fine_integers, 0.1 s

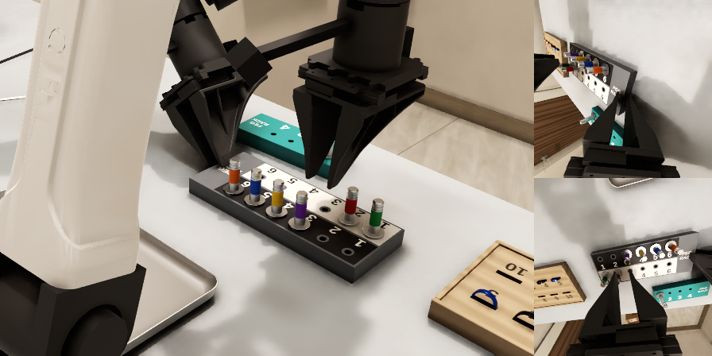R 363 -274 74, -1 -1 -100, 0 100 -1, 21. L 377 -132 22, -2 -69 -73, -3 73 -69, 15. Camera -74 -570 373, 67 55 -51, 66 -75 6
36321,-27384,7449,-11,-31296,113,2056,37651,-13231,2169,275,-28925,11528,1458

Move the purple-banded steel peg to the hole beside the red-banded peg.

35310,-26730,6813,125,-31281,67,2056,37650,-13231,2170,279,-28932,11514,1345
